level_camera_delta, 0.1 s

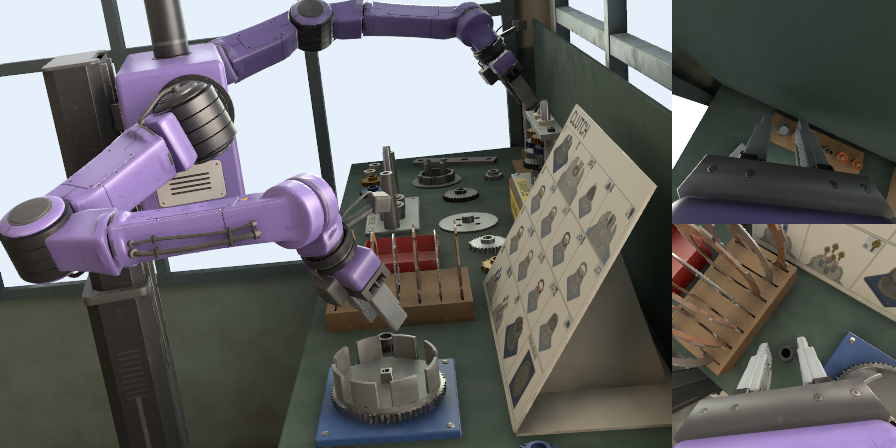R 2 470 1057, 41 85 34, 64 0 -77, 38. L 371 370 1887, 52 85 9, 17 0 -98, 34. Base. Camera 1341, -4 30 95, 99 13 0

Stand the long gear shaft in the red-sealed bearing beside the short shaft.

R500500500 L500500500 B500500500
